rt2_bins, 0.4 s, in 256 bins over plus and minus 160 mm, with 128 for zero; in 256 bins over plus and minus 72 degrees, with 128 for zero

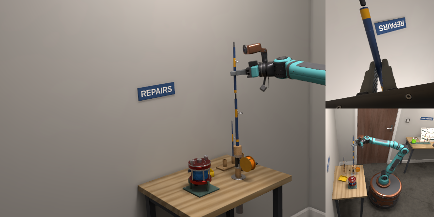R 573 140 523, 74 66 -8, -66 75 0, 10. Base. Camera -817 1087 722, 90 -37 -20, -40 -92 -8

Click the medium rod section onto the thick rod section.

0 128 128 121 128 128 128 255 128 128 128
